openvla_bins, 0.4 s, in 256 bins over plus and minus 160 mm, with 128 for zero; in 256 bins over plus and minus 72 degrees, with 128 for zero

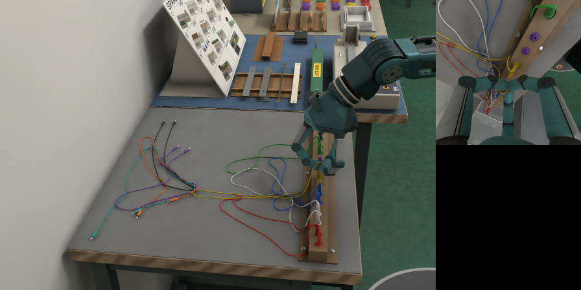R 202 51 1039, -10 91 39, 97 18 -17, 0, tips 0 -9 136, 6 3 136, -8 5 136. Base. Camera 677, -6 -84 -54

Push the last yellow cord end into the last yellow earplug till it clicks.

128 128 128 127 128 129 0 128 125 131 132 130 133 125 130 132 128 128 128
